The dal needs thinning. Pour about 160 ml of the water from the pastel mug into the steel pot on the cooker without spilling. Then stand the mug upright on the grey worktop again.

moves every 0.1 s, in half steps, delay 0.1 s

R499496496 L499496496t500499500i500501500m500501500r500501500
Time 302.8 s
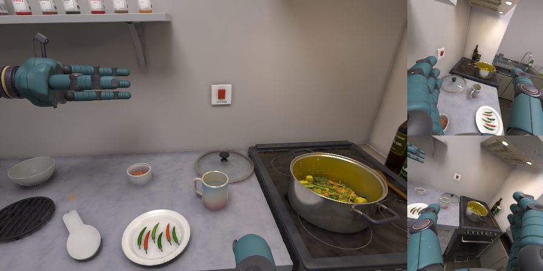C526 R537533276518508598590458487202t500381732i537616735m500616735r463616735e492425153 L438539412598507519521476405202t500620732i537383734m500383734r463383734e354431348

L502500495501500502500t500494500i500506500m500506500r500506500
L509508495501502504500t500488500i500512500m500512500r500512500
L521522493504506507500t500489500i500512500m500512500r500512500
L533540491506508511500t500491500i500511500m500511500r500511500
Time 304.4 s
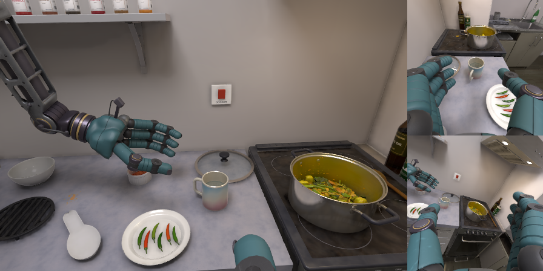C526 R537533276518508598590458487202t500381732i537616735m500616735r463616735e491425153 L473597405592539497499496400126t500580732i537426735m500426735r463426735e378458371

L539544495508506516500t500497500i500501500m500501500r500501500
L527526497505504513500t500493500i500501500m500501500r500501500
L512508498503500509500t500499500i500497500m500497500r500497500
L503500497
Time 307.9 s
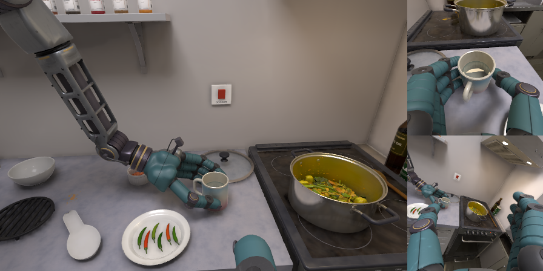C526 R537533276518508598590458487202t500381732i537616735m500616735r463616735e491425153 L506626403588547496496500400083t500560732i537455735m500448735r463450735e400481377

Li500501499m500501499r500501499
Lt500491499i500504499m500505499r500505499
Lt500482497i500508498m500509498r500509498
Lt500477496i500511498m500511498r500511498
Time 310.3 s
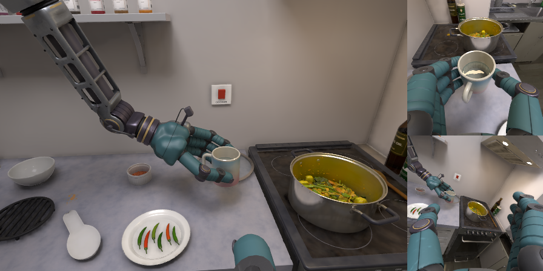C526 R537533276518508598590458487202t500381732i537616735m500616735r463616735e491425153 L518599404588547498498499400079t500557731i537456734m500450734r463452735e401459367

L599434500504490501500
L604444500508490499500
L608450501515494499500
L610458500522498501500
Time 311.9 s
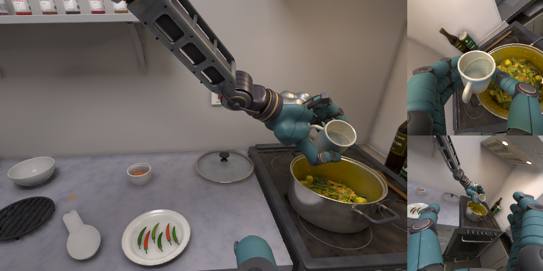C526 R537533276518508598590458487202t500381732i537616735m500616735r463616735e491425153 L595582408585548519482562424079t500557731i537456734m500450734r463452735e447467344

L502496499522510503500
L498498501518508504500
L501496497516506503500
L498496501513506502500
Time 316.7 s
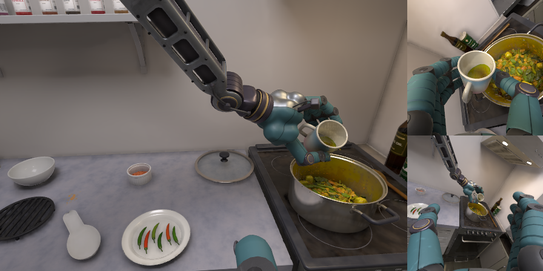C526 R537533276518508598590458487202t500381732i537616735m500616735r463616735e491425153 L583581407586547521483564425079t500557731i537456734m500450734r463452735e443460344

L390500493468494494500
L386506495466494495500
L388508494466496495500
L388514494467498496500
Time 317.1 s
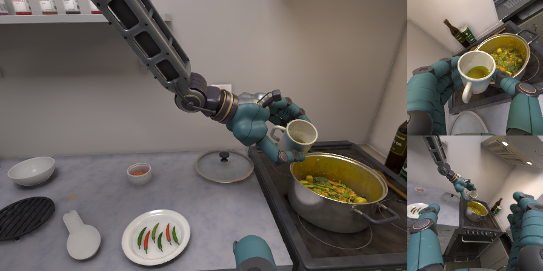C526 R537533276518508598590458487202t500381732i537616735m500616735r463616735e491425153 L561582406587547516491547412079t500557731i537456734m500450734r463452735e428454350

L386520495467498496500
L386526495467498496500
L389532496467498496500
L392538495468500498500
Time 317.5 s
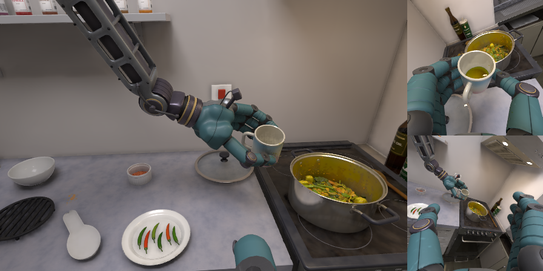C526 R537533276518508598590458487202t500381732i537616735m500616735r463616735e491425153 L539587406588547509495527404079t500557731i537456734m500450734r463452735e415453357

L395544496468500498500
L399554496470498500500
L403566495472498499500
L413576494481502500500
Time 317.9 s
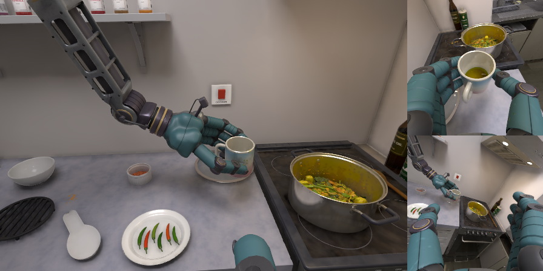C526 R537533276518508598590458487202t500381732i537616735m500616735r463616735e491425153 L520598405588547501498506400079t500557731i537456734m500450734r463452735e407458364

L425584496487504500500
L444584496494504500500
L461578497496504501500
L478564497
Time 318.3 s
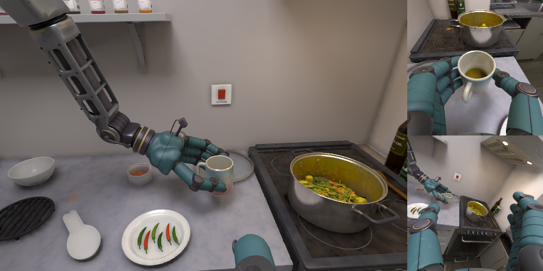C526 R537533276518508598590458487202t500381732i537616735m500616735r463616735e491425153 L508615404588547496495500400079t500557731i537456734m500450734r463452735e405471372

L486550496
L494536496
L497526497
L499518498
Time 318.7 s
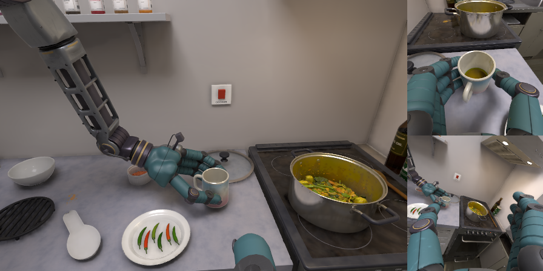C526 R537533276518508598590458487202t500381732i537616735m500616735r463616735e491425153 L506625404588547495495500400079t500557731i537456734m500450734r463452735e406479375

L497512499
L499504498
hold
hold
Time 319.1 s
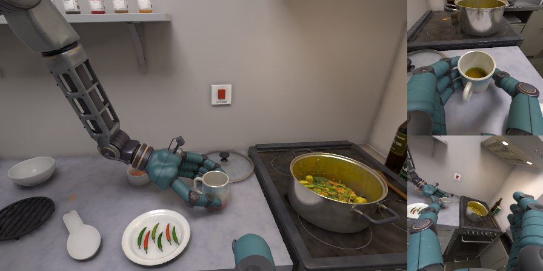C526 R537533276518508598590458487202t500381732i537616735m500616735r463616735e491425153 L506626404588547495495500400079t500557731i537456734m500450734r463452735e406481375

hold
hold
L497500497t500485498i500508499m500508499r500508499
Lt500497500i500502500m500502500r500502500
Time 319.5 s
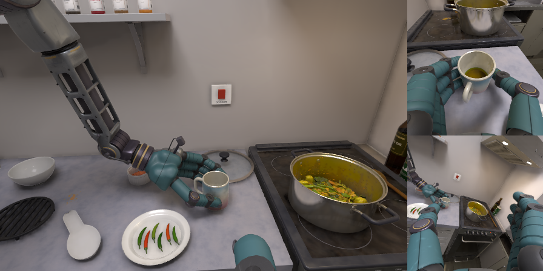C526 R537533276518508598590458487202t500381732i537616735m500616735r463616735e491425153 L506626404588547496495500400079t500557731i537456734m500450734r463452735e406480375

Lt500501500i500499500m500499500r500499500
Lt500501500i500499500m500499500r500499500
Lt500501500i500498500m500498500r500498500
Lt500502500i500498500m500498500r500498500
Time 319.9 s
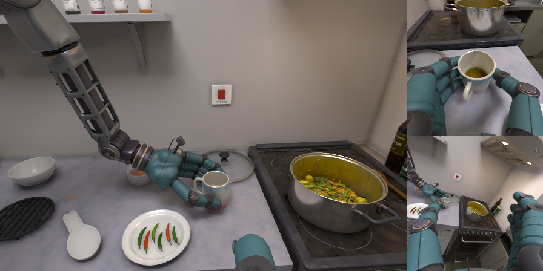C526 R537533276518508598590458487202t500381732i537616735m500616735r463616735e491425153 L506627404588547496495500400083t500559732i537454735m500448735r463450735e406481375

Lt500507500i500490500m500492500r500490500
Lt500513500i500481500m500487500r500484500
Lt500515500i500479500m500484500r500479500
Lt500509500m500489500r500481499
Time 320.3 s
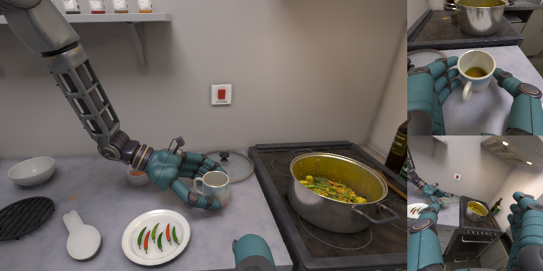C526 R537533276518508598590458487202t500381732i537616735m500616735r463616735e491425153 L506627404588547496495500400107t500570732i537437735m500436735r463435735e406481375

Lt500503500r500486499
Lt500499500r500492499
L497494499r500503500
L491492499r500507501
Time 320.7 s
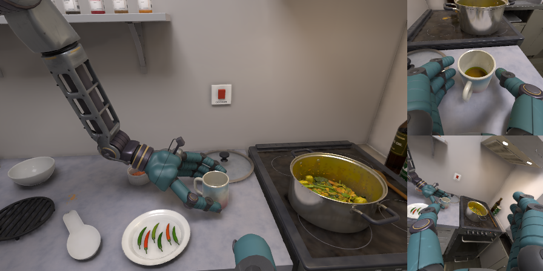C526 R537533276518508598590458487202t500381732i537616735m500616735r463616735e491425153 L506627404588548496495500400115t500573732i537431735m500431735r463423734e406481375

L482486498r500507501
L472478499
L464470500r500502500
L455460498
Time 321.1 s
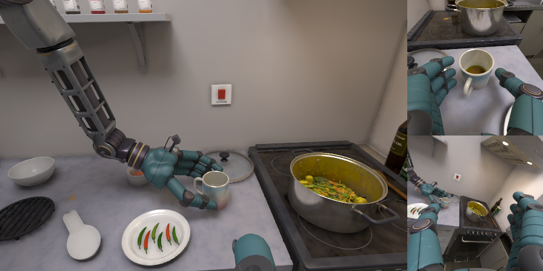C526 R537533276518508598590458487202t500381732i537616735m500616735r463616735e491425153 L501624405588548496495500400114t500573732i537431735m500431735r463429735e403477375

L447448499
L437430502
L433420502
L435414501
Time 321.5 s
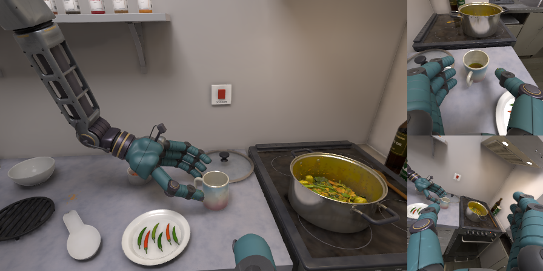C526 R537533276518508598590458487202t500381732i537616735m500616735r463616735e491425153 L489612405588548497496500400114t500573732i537431735m500430735r463430735e395465372

L441416499
L451424500
L462438500
L477458500
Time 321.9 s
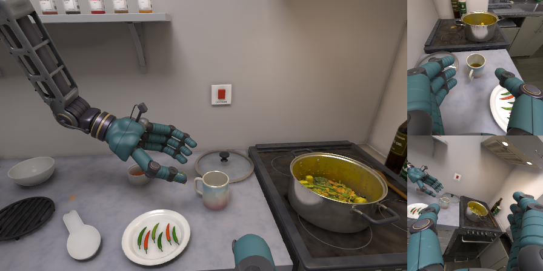C526 R537533276518508598590458487202t500381732i537616735m500616735r463616735e491425153 L479597405588548497496500400114t500573732i537431735m500430735r463430735e387452366

L485474499
hold
hold
hold
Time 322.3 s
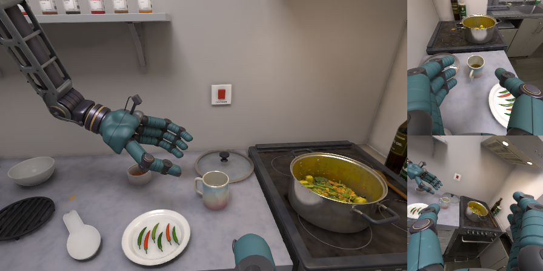C526 R537533276518508598590458487202t500381732i537616735m500616735r463616735e491425153 L477595406588548496495500400114t500573732i537431735m500430735r463430735e386451365

hold
hold
hold
hold
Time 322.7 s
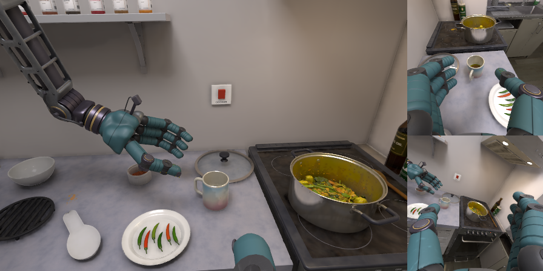C526 R537533276518508598590458487202t500381732i537616735m500616735r463616735e491425153 L477595406588548496495500400114t500573732i537431735m500430735r463430735e386451365

hold
L501496496
hold
hold
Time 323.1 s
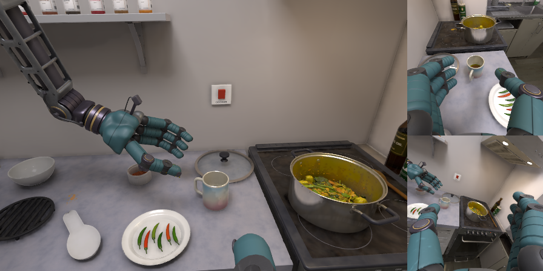C526 R537533276518508598590458487202t500381732i537616735m500616735r463616735e491425153 L478595405588548495495500400114t500573732i537431735m500430735r463430735e386451365

hold
hold
hold
hold
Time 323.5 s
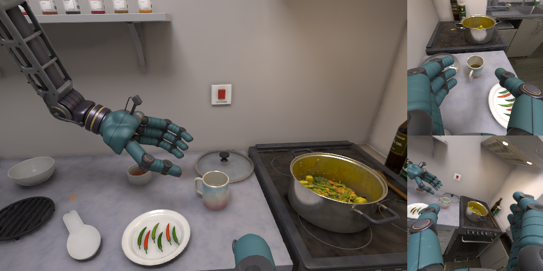C526 R537533276518508598590458487202t500381732i537616735m500616735r463616735e491425153 L478595405588548496495500400114t500573732i537431735m500430735r463430735e386451365

hold
hold
hold
hold
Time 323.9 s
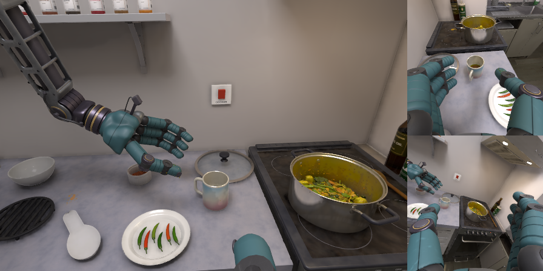C526 R537533276518508598590458487202t500381732i537616735m500616735r463616735e491425153 L478595405588548496495500400114t500573732i537431735m500430735r463430735e386451365

hold
hold
hold
hold
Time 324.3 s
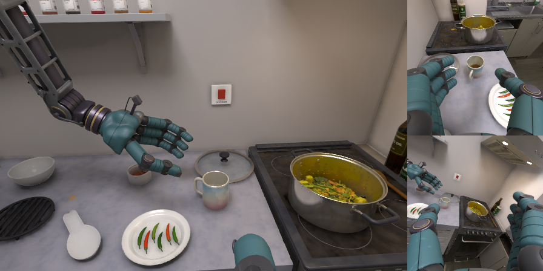C526 R537533276518508598590458487202t500381732i537616735m500616735r463616735e491425153 L478595405588548496495500400114t500573732i537431735m500430735r463430735e386451365

hold
hold
hold
hold
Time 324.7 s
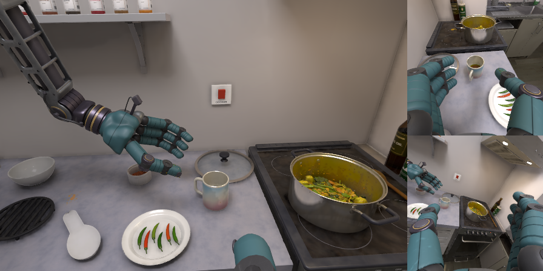C526 R537533276518508598590458487202t500381732i537616735m500616735r463616735e491425153 L478595405588548496495500400114t500573732i537431735m500430735r463430735e386451365

hold
hold
hold
hold
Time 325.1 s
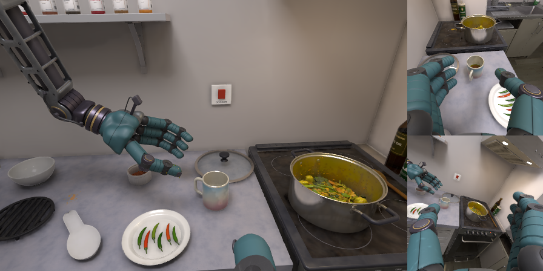C526 R537533276518508598590458487202t500381732i537616735m500616735r463616735e491425153 L478595405588548496495500400114t500573732i537431735m500430735r463430735e386451365

hold
hold
hold
hold
